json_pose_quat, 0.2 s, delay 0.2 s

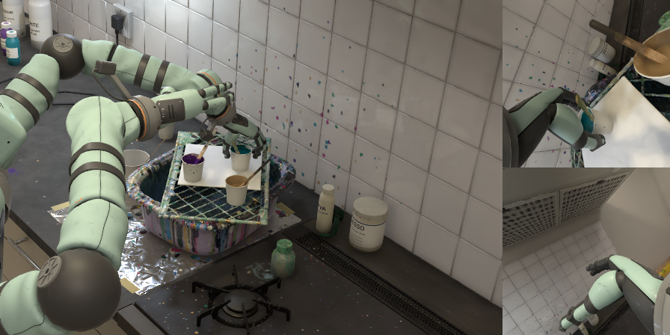R 423 54 506, 32 93 -19, 95 -29 15, 81, tips 13 -10 103, 18 89 104, 3 90 105. L 562 461 157, -2 28 -96, -100 -6 0, 49, tips 13 -9 104, 18 -70 105, 3 -70 105. Camera 323 -1098 1052, 14 85 -51, 99 -13 6
{"right": {"position": [0.423, 0.054, 0.506], "rotation": [0.331, -0.591, -0.495, -0.544], "gripper": 0.081, "thumb": [0.013, -0.010, 0.103], "index": [0.018, 0.089, 0.104], "middle": [0.003, 0.090, 0.105]}, "left": {"position": [0.562, 0.461, 0.157], "rotation": [0.096, -0.720, 0.680, 0.103], "gripper": 0.049, "thumb": [0.013, -0.009, 0.104], "index": [0.018, -0.070, 0.105], "middle": [0.003, -0.070, 0.105]}}

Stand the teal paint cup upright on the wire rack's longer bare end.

{"right": {"rotation": [0.331, -0.591, -0.495, -0.545]}, "left": {"position": [0.562, 0.462, 0.158], "gripper": 0.029, "thumb": [0.013, -0.017, 0.104], "index": [0.018, -0.065, 0.105], "middle": [0.003, -0.067, 0.105]}}
